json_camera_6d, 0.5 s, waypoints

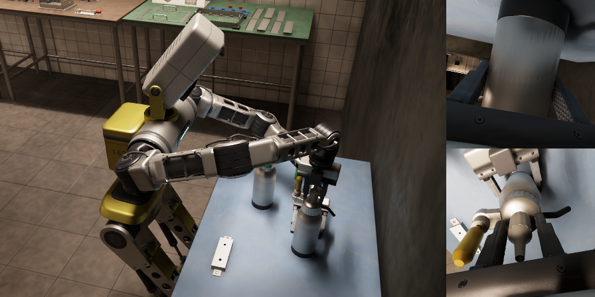R 268 140 1238, -3 82 57, 92 25 -31, 37. L 264 265 1329, -26 84 -48, 96 18 -21, 76. Base. Camera 1050, 3 -82 -57
{"right": {"position": [0.268, 0.140, 1.238], "rotation": [0.392, -0.518, 0.760, 0.919, 0.245, -0.307], "gripper": 0.037}, "left": {"position": [0.264, 0.265, 1.329], "rotation": [0.094, 0.516, 0.852, 0.960, 0.179, -0.214], "gripper": 0.076}, "base": [0.000, 0.000, 0.000]}

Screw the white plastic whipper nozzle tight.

{"right": {"position": [0.268, 0.139, 1.238], "rotation": [-0.675, -0.437, 0.594, 0.737, -0.370, 0.566], "gripper": 0.037}, "left": {"position": [0.264, 0.265, 1.329], "rotation": [0.093, 0.515, 0.852, 0.960, 0.180, -0.213], "gripper": 0.066}, "base": [0.000, 0.000, 0.000]}
